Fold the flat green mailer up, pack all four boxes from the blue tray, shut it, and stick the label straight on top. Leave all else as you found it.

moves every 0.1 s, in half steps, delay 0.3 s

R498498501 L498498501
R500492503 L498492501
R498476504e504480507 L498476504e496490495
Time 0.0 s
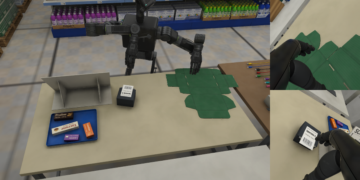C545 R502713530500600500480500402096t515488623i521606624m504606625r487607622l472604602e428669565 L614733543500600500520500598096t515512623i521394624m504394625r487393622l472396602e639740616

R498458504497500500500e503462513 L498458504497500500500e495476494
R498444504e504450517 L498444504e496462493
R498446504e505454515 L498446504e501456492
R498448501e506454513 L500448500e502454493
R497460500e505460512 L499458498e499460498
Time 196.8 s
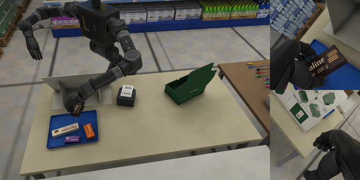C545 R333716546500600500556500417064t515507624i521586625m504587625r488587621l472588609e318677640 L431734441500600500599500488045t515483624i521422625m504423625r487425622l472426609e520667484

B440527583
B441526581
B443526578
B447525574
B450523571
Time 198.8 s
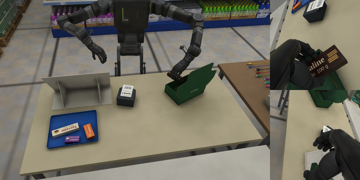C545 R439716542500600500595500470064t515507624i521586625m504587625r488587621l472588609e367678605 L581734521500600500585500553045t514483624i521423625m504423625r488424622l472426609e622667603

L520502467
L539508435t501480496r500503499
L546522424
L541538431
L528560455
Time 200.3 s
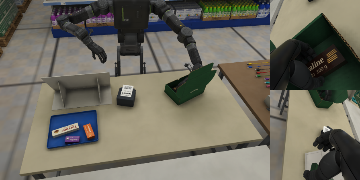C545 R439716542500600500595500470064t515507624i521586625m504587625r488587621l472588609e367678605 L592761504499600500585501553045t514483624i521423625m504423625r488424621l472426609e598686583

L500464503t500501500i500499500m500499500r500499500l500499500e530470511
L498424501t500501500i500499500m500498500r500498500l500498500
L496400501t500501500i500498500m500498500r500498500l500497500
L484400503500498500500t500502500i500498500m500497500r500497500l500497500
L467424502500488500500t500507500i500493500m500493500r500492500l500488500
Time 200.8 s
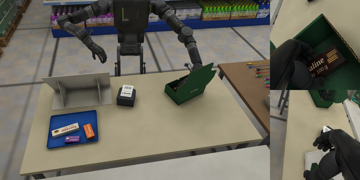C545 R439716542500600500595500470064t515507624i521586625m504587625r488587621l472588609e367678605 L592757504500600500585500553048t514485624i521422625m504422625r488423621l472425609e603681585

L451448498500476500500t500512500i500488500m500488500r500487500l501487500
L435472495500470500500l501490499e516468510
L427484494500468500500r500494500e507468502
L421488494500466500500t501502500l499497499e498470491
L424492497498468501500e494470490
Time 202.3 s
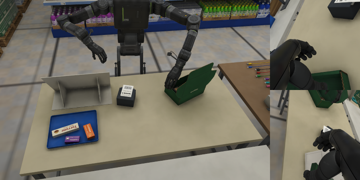C545 R438716542500600500595500470064t515507624i521586625m504587625r488587621l472588609e365678605 L566736500499600500562500579074t515498624i521409625m504409625r488409621l473409609e608665584

B539460458
B543456454
B545453451
B547452449
B547452448
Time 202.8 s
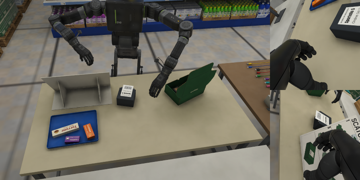C545 R409716532500600500591500458064t515507624i521586625m504587625r488587621l472588609e342677605 L531736475500600500571500570074t515498624i521409625m504409625r488409621l473409609e580664551

B546452449
B543455453
B540459457
B535465462
B528472469
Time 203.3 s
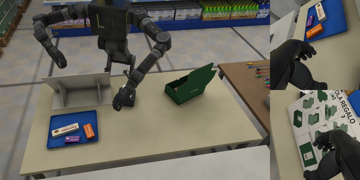C545 R364717525500600501581500442064t515507624i521586625m504587625r488587621l472588609e312677609 L473736446500600501583500556074t515498624i521409625m504409625r488409621l473409609e537664513

B522478476
B514486485
B507494493
hold
hold
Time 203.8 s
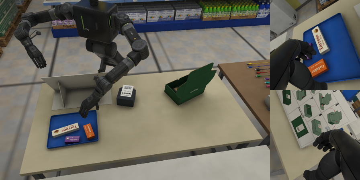C545 R334717526500600500574500432064t515507624i521586625m504587625r488587621l472588609e296677615 L433736434500600500589500545074t515498624i521409625m504409625r488409621l473409609e509664495

hold
hold
hold
hold
hold
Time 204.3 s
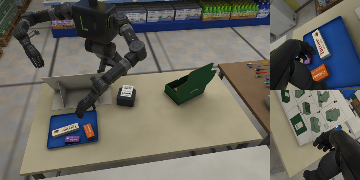C545 R334716526500600500573500432064t515507624i521586625m504587625r488587621l472588609e296678615 L432736434500600500589500545074t515498624i521409625m504409625r488409621l473409609e508664494

hold
hold
hold
L503522476t500495500i500507500m500505500r500505500l499504501
L508544451
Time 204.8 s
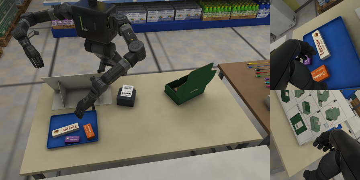C545 R334716526500600500573500432064t515507624i521586625m504587625r488587621l472588609e296677615 L432736434500600500589500545074t515498624i521409625m504409625r488409621l473409609e508664494

L511556438500498500500t500495500m500505500r500505500l499502500
L512556440i500502500m500501500l499498499
L509562455t500491500i500505500m500502500
L506568474t500498500i500501500m500501500
L504560489i500499500
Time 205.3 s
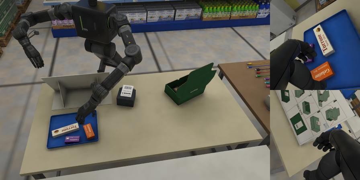C545 R333716526500600500573500432064t515507624i521586625m504587625r488587621l472588609e296678614 L433745424500600501589500545063t515493624i521415625m504414625r488414621l473417611e497675492

L502546499m500501500
L501528502t500502500
L501520502
L500508500
L501502502
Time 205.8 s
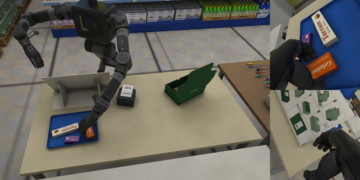C545 R333716526500600500573500432064t515507624i521586625m504587625r488587621l472588609e296677615 L434760419500600501589500546059t515490624i521416625m504415625r488414621l473417611e486685493

hold
hold
Lt500494500i500506500m500506500r500506500l499498498
Lt500489500i500512500m500511500r500511500l499504498
Lt500488500i500511500m500512500r500512500l500506499
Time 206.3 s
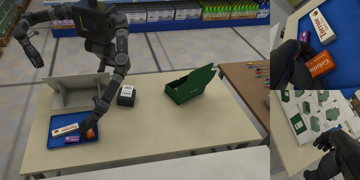C545 R333716526500600500573500432064t515507624i521586625m504587625r488587621l472588609e296677615 L435762419500600500589500546060t515491624i521416625m504416625r488414621l473417611e485686493

Lt500495500i500502500m500501500r500505500l500506499
Lt501489498i500504499m500500499l500505500
Lt501481496i500507499m500502499r500502500
Lt501481496i500509499m500504499
Lt500481496i500512498m500507499l500503500
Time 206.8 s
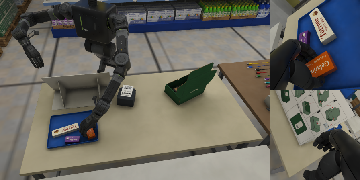C545 R333716526500600500573500432064t515507624i521586625m504587625r488587621l472588609e296677615 L435762419500600500589500546043t516482625i521425625m504424625r488424622l473423609e485686493

Li500513498r500504499l500503500
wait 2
L501460502
L503422503e546444489
L511396507498506501500
L520398517500512500500
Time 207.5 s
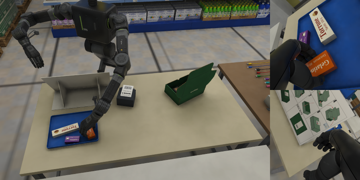C545 R333716526500600500573500432064t515507624i521586625m504587625r488587621l472588609e296678615 L434760419500600500589500546041t516481624i521425625m504425625r487425621l473427609e487685493

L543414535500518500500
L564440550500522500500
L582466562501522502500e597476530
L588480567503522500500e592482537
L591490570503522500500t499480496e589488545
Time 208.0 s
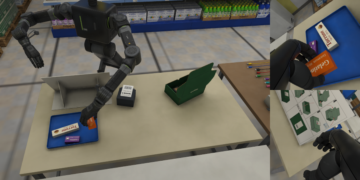C545 R333716526500600500573500432064t515507624i521586625m504587625r488587621l472588609e296677615 L443738425500600499594500535041t516481624i521425625m504425625r487425621l473427609e507671494

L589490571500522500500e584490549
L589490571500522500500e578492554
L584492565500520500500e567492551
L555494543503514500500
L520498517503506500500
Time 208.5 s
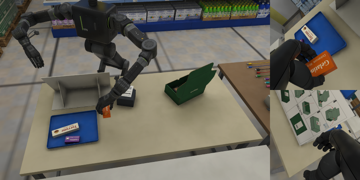C545 R334716526500600500573500432064t515507624i521586625m504587625r488587621l472588609e296677615 L465735443500600499599500516041t516481624i521426625m504425625r487425621l473427609e530667507

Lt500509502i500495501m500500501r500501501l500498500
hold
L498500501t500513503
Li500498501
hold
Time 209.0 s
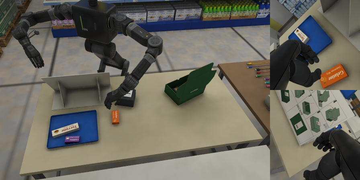C545 R334716526500600500573500432064t515507624i521586625m504587625r488587621l472588609e296678614 L472734448500600500599500510028t515473624i521431625m504429625r488428622l473426609e535666511

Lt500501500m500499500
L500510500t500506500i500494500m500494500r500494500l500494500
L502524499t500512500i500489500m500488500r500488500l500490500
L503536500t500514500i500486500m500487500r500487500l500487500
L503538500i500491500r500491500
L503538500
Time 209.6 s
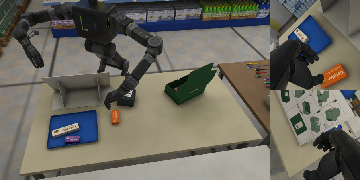C545 R334716526500600500573500432064t515507624i521586625m504587625r488587621l472588609e296678614 L472736448500600500599500510041t515481625i521425626m504425626r488425622l473422609e534667511

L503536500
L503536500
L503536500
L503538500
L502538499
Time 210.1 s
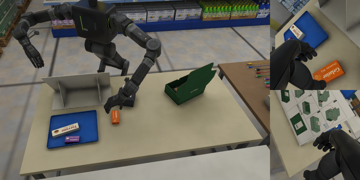C545 R334716526500600500573500432064t515507624i521586625m504587625r488587621l472588609e296678614 L473746448500600500599500510064t515493625i521414626m504414625r488413622l473411609e532671510

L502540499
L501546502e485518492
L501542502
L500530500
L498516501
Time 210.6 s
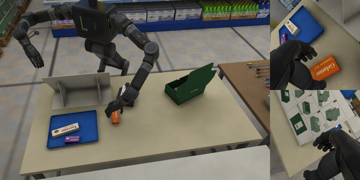C545 R334716526500600500573500432064t515507624i521586625m504587625r488587621l472588609e296678614 L474757448500600500599500510064t515493625i521414626m504414625r488413622l473411609e529676508

hold
hold
hold
hold
Lt500499500m500501500
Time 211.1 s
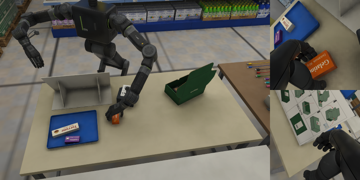C545 R334716526500600500573500432064t515507624i521586625m504587625r488587621l472588609e296678614 L474763448500600500599500510064t515493625i521414626m504414625r488413622l473411609e528678508

Lt500493500i500506500m500507500r500506500l500506500
Lt500488500i500511500m500512500r500511500l500511500
Lt500489500i500511500m500512500r500512500l499510500
Lt500499500i500501500m500501500r500507499
Lt501495499i500501499m500500499r500504499l500503500
Lt501487498i500505499m500502499
Lt501481496i500509498m500505498r500502500
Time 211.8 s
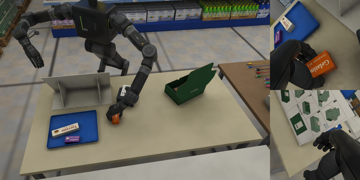C545 R334716526500600500573500432064t515507624i521586625m504587625r488587621l472588609e296678614 L474763448500600500599500510044t515483625i521424626m504425626r488425622l472422610e528678508

Lr500503500
Lt501481496i499511498m500507499l500504500
Li499512498r500504499
Lt500482496
hold
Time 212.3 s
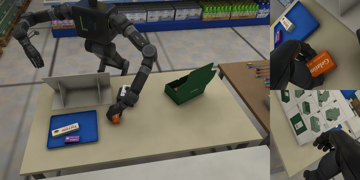C545 R334716526500600500573500432064t515507624i521586625m504587625r488587621l472588609e296678614 L474763448500600500599500510041t516480624i521424625m504424625r487425622l473425609e528678508

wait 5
L498462501
L498428501
L500408500
L500404503t499481496i500510499
L494402505e521454509
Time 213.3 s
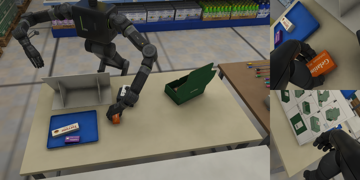C545 R334716526500600500573500432064t515507624i521586625m504587625r488587621l472588609e296678614 L473759447500600500599500510041t516481624i521425625m504425625r487426621l473428609e530675508

L488406508e518460511
L491440508
L498478504
hold
L500498500
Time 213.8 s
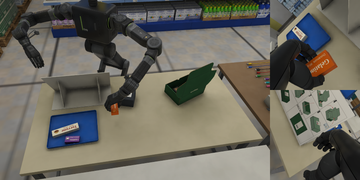C545 R334716526500600500573500432064t515507624i521586625m504587625r488587621l472588609e296677615 L472735448500600499599500510041t515481624i521425625m504425625r487426621l473428609e535666511

hold
B496504504
B489511512
B480519521
B472525529
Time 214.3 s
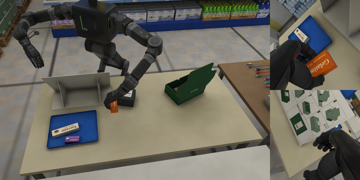C545 R334716526500600500573500432064t515507624i521586625m504587625r488587621l472588609e296677614 L472734449500600500599500510041t515481624i521425625m504425625r487426621l473428609e536666512

L511498504 B465531536
Lt498481496 B458537543
B454541547
B451543550
B450544552
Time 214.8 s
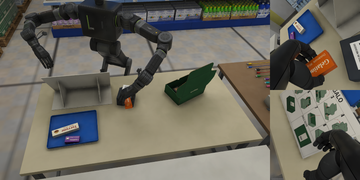C545 R357716525500600500580500440064t515507624i521586625m504587625r488587621l472588609e314677609 L503734462500600500598500520041t515481624i521425625m504425625r487426621l473428609e564666534

B449544552
B450544551
B452542549
B458538544
B463533539
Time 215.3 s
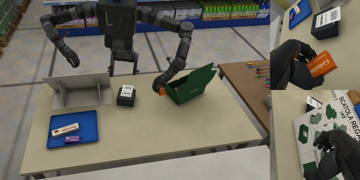C545 R403716530500600500590500456064t515507624i521586625m504587625r488587621l472588609e344677604 L558735495500600500592500538041t514481624i521425625m504425625r487426621l473428609e604666578

B470527531
B477521523
B485514515
B493506507
hold
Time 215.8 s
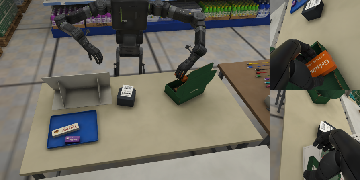C545 R437716540500600500595500469064t515507624i521586625m504587625r488587621l472588609e366677604 L595734528499600500586501551041t514481624i521425625m504425625r487426621l473428609e626666612

Lt500481496
hold
hold
hold
hold
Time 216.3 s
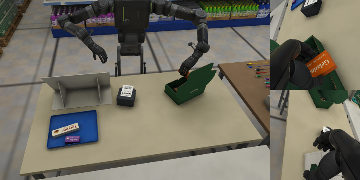C545 R440717541500600500596500471064t515507624i521586625m504587625r488587621l472588609e368677604 L598734531500600500585500553041t514481624i521425625m504425625r487426621l473428609e628666615

hold
hold
L518502469
L539510441
L542526432
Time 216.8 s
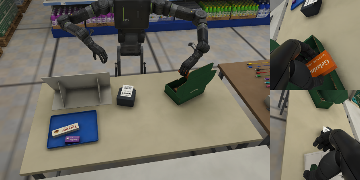C545 R441716541500600500596500471064t515507624i521586625m504587625r488587621l472588609e368677604 L599734532500600500585500553041t514481624i521425625m504425625r487426621l473428609e628666616

L534544442
L521566463
L508580485
L502588499t501481496i500510498m500507498
L501582502e469540479
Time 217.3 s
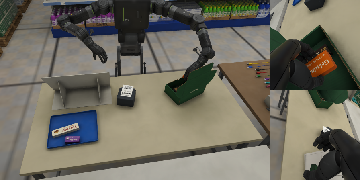C545 R441716541500600500596500471064t515507624i521586625m504587625r488587621l472588609e368677604 L608742518499600500585501553041t514481624i521425625m504425625r487426621l473428609e619674600

L501558502
L500530500
L498508501
hold
hold
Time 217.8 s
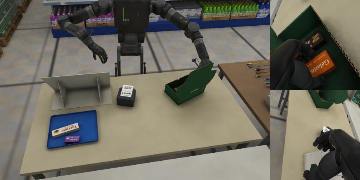C545 R441716541500600500596500471064t515507624i521586625m504587625r488587621l472588609e368677604 L609762517500600500585500553041t515481624i521425625m504425625r487426621l473428609e612683595

hold
Lt500485497i500508499m500505499r501502500
L498488501t500495500i500503500m500502500r500501500
L498448501t500501500i500499500m500499500r500499500l500499500
L498408501t500501500i500499500m500499500r500499500l500498500
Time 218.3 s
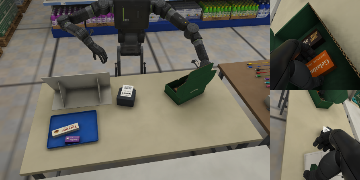C545 R441716541500600500596500471064t515507624i521586625m504587625r488587621l472588609e368677604 L608762517500600500585500553041t515481624i521425625m504425625r487426621l473428609e612684595

L489392499500496500500t500501500i500498500m500498500r500498500l500497500
L479404497500492500500t500502500i500498500m500497500r500497500l500497500e528446521
L478436495500482500500t500505500i500494500m500494500r500493500l500493500
L482468497500470500500t500510500i500489500m500490500r500489500l500485500
L483488499500462500500t500511500i500490500m500490500r500489500l500485499
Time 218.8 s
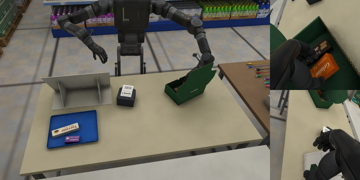C545 R441716541500600500596500471064t515507624i521586625m504587625r488587621l472588609e368677604 L606743517500600500584500555046t515484625i521423626m504423625r487424622l473425610e619673600

L485490497500460500500
L482490497498460501500
L480492498498462501500
L479492497500462500500
L478494495500462500500
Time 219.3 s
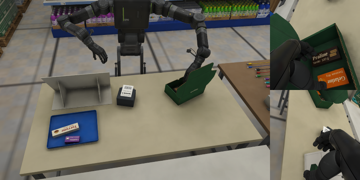C545 R441716541500600500596500471064t515507624i521586625m504587625r488587621l472588609e368677604 L602738515500600500562500579070t515496625i521411626m504411625r487411622l473409608e624668606

L475494495500460500500e500474497
L475496495500460500500
L475496495500460500500
L476498497500460500500
L475496495500460500500
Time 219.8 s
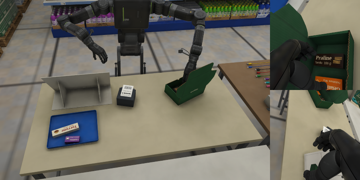C545 R441716541500600500596500471064t515507624i521586625m504587625r488587621l472588609e368677604 L596737514501600500531500595070t515496625i521411626m504411625r487411622l473409608e625662607

L475496495500460500500
L476496494498462501500
L476496494498462501500
L476498497500460500500
L474496494500460500500e480502470
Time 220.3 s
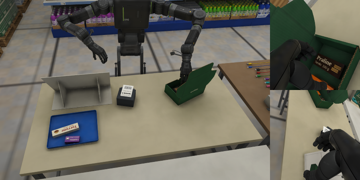C545 R440716541500600500596500471064t515507624i521586625m504587625r488587621l472588609e368677604 L590737512500600500496500600070t515496625i521411626m504411625r487411622l473409608e623662603

L475498495500460500500e477500467
L475496495500460500500e473498462
L476498497500462500500e472504464
L476494494500462500500
L475496495500460500500
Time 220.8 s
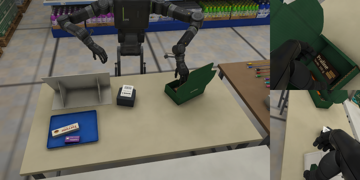C545 R440716541500600500596500471064t515507624i521586625m504587625r488587621l472588609e368677604 L584737511500600500461500592070t515496625i521411626m504411625r487411622l473409608e617663595

L476498497502460499500
L476498497502462499500
L476498497500462500500
L478496495500462500500
L478496495500464500500e459502467
